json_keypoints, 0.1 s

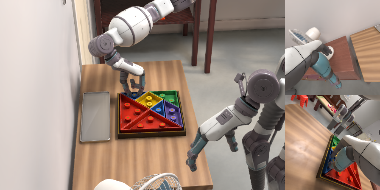R 580 -298 43, 3 20 -98, -90 44 6, 7, tips 21 38 153, 24 76 155, 9 55 85. L 591 317 247, 0 0 -100, -100 0 0, 119, tips 21 13 152, 30 -130 154, 6 -130 154. Base. Camera 1117 1041 1132, -31 -73 -61, -91 40 -1
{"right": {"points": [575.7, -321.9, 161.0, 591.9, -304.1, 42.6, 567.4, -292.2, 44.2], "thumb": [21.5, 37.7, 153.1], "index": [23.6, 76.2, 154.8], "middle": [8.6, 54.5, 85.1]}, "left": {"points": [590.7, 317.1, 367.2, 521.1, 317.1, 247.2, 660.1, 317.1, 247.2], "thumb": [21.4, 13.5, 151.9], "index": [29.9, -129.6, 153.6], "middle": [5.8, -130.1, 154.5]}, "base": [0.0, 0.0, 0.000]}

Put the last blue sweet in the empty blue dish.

{"right": {"points": [575.7, -321.9, 161.3, 592.5, -304.4, 42.9, 567.0, -292.0, 44.5], "thumb": [21.4, 36.8, 153.1], "index": [23.6, 77.1, 154.8], "middle": [8.6, 54.6, 85.3]}, "left": {"points": [590.4, 317.0, 367.3, 520.9, 316.9, 247.3, 659.9, 317.0, 247.3], "thumb": [21.3, 13.5, 151.9]}, "base": [0.1, -0.1, 0.000]}
